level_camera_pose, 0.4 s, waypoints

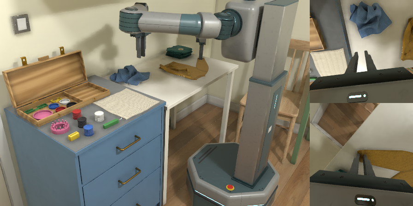R 360 773 2261, 0 100 1, -8 1 -100, 16. L -75 575 1714, -1 100 0, 63 1 78, 26. Base. Camera 1548, 0 46 89, 100 -1 0
R590693815500600501492501400016 L481644679499600500563501578026 B500500500

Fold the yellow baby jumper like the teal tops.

R590694814500600501492501400006 B499500500
